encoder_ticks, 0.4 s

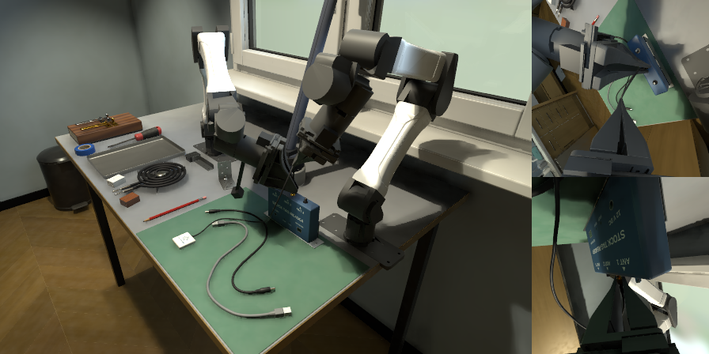R joints 64 20 106 3 34 -34, 153 175 108, -55 75 -35, -81 -59 0, 8. L joints 1 -44 119 81 69 47, 181 209 199, 37 -35 -86, -57 64 -51, 0. Camera 623 645 513, -56 -67 -49, -77 64 -1
2771,2275,3255,2086,2431,1660,8,2055,1552,3401,2968,2838,2586,0

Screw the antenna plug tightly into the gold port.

2871,2150,3472,1797,2831,1952,5,2055,1552,3401,2968,2838,2586,0
